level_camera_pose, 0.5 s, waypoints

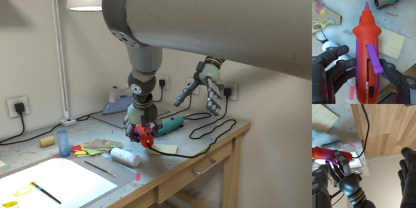R 117 224 774, -45 77 -46, 66 -6 -75, 126, tips 0 -75 145, 23 74 147, 0 74 147, -23 74 147. L -57 316 773, -6 86 51, 99 1 11, 35, tips 0 33 146, 23 -35 147, 0 -20 144, -23 -18 143. Camera 420, -1 27 96, 100 4 0
R529556444455577454566494425126t500500500i500500500m500500500r500500500 L486579443494586551599501511035t500500500i500500500m500500500r500500500

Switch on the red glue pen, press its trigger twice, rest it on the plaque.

R519562438454576454566494425126 L497578451512585552598500478020t500473491m500519493r500518492
